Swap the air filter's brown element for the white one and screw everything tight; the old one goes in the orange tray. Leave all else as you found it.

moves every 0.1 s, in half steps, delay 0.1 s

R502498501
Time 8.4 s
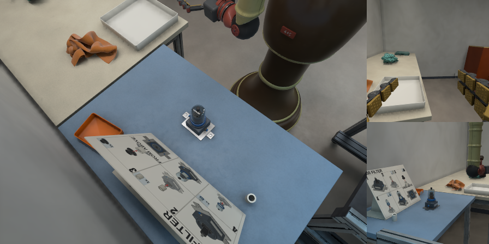C565 R501619442445507583582488555132e550510392

B503500500
B510500500
B518500500
B526500500
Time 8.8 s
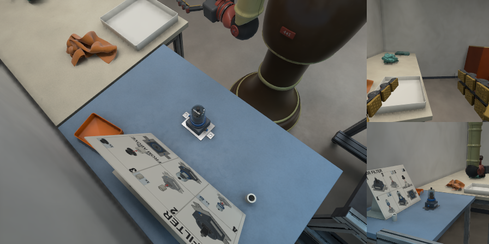C565 R500619441445507583582488556132e549510391

R498498499 B530500501
B531500501
B529500500
B523500500
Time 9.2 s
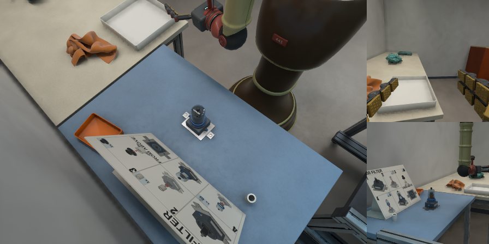C565 R490619431445507583582488556132e541510383

B514500500
hold
hold
hold
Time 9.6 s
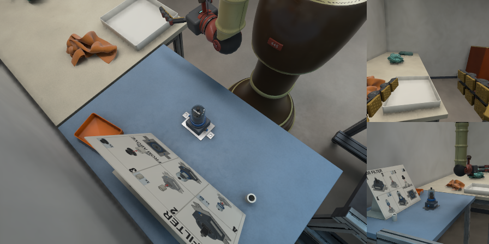C565 R487619428445507583582488555132e536510378

hold
hold
R508504498496506499500
R520508498489514497500
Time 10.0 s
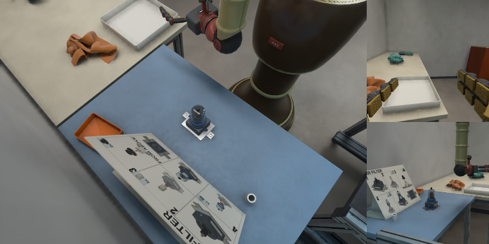C565 R487619428445508583582488555132e536510378

R528510496482522495500
R531512493477528494500
R535512486474528495500
R539510478474528495500
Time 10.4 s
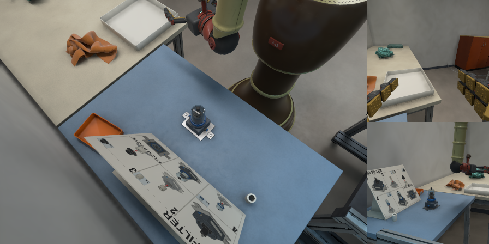C565 R493622427460520589590492543132e538506378

R539504470471526494500
R537498462469526494500
R533490455469526494500
R530486447467524495500
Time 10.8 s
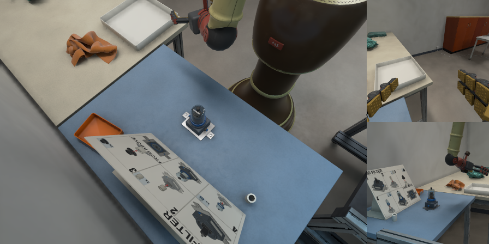C565 R501623420477539589596496527132e543498379

R527488442468522497500
R525490436466522497500
R523494429466522497500
R517496424464520498500
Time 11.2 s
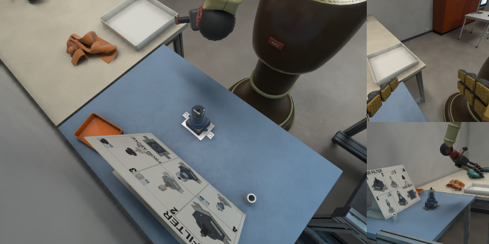C565 R506621407491559580599499512132e549488381

R516500420464518498500
R513504415464518498500
R509508410465518500500
R504510407463516502500
